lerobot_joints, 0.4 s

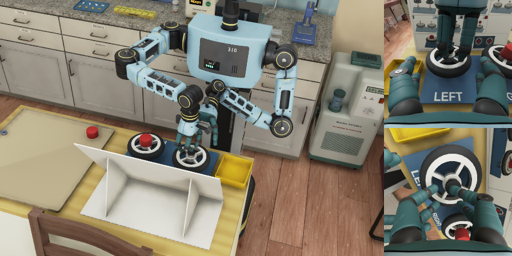R joints 89 21 -89 94 -91 90 -94, 453 -23 108, 1 1 -100, 98 -22 1, 19, tips 18 -25 131, 19 10 125, -19 25 131, -19 -25 131. L joints 17 14 -77 130 -46 -97 153, 385 -4 109, 93 -1 -37, -1 -100 0, 112, tips 19 66 131, 19 -66 131, -19 -66 131, -19 66 131. Torso joints 690. Base. Camera 1495 289 1112, -73 -21 -64, -31 95 4
{"right_j1.pos": 89.0, "right_j2.pos": 20.9, "right_j3.pos": -89.1, "right_j4.pos": 93.7, "right_j5.pos": -91.0, "right_j6.pos": 90.0, "right_j7.pos": -94.4, "right_grip.pos": 17, "right_thumb_x.pos": 18.4, "right_thumb_y.pos": -25.3, "right_thumb_z.pos": 131.0, "right_index_x.pos": 18.6, "right_index_y.pos": 9.9, "right_index_z.pos": 125.3, "right_middle_x.pos": -18.6, "right_middle_y.pos": 25.1, "right_middle_z.pos": 131.1, "right_ring_x.pos": -18.6, "right_ring_y.pos": -24.8, "right_ring_z.pos": 131.1, "left_j1.pos": 17.4, "left_j2.pos": 14.4, "left_j3.pos": -76.7, "left_j4.pos": 129.7, "left_j5.pos": -46.5, "left_j6.pos": -97.3, "left_j7.pos": 153.1, "left_grip.pos": 100, "left_thumb_x.pos": 18.6, "left_thumb_y.pos": 66.1, "left_thumb_z.pos": 131.1, "left_index_x.pos": 18.6, "left_index_y.pos": -66.1, "left_index_z.pos": 131.0, "left_middle_x.pos": -18.6, "left_middle_y.pos": -65.6, "left_middle_z.pos": 131.1, "left_ring_x.pos": -18.6, "left_ring_y.pos": 66.4, "left_ring_z.pos": 131.4, "t1.pos": 690.3, "forward.pos": 0.0, "left.pos": 0.0, "turn_left.pos": 0.0}

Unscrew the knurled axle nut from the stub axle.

{"right_j1.pos": 88.1, "right_j2.pos": 19.4, "right_j3.pos": -88.8, "right_j4.pos": 94.4, "right_j5.pos": -91.9, "right_j6.pos": 90.5, "right_j7.pos": -29.5, "right_grip.pos": 59, "right_thumb_x.pos": 18.3, "right_thumb_y.pos": -25.4, "right_thumb_z.pos": 130.9, "right_index_x.pos": 18.6, "right_index_y.pos": 57.9, "right_index_z.pos": 130.4, "right_middle_x.pos": -18.6, "right_middle_y.pos": 25.6, "right_middle_z.pos": 130.9, "right_ring_x.pos": -18.6, "right_ring_y.pos": -25.2, "right_ring_z.pos": 131.0, "left_j1.pos": 17.6, "left_j2.pos": 14.1, "left_j3.pos": -76.5, "left_j4.pos": 129.3, "left_j5.pos": -46.2, "left_j6.pos": -97.3, "left_j7.pos": 152.9, "left_grip.pos": 100, "left_thumb_x.pos": 18.6, "left_thumb_y.pos": 66.1, "left_thumb_z.pos": 131.1, "left_index_x.pos": 18.6, "left_index_y.pos": -66.1, "left_index_z.pos": 131.0, "left_middle_x.pos": -18.6, "left_middle_y.pos": -65.7, "left_middle_z.pos": 131.0, "left_ring_x.pos": -18.6, "left_ring_y.pos": 66.3, "left_ring_z.pos": 131.5, "t1.pos": 689.9, "forward.pos": 0.0, "left.pos": 0.1, "turn_left.pos": 0.0}
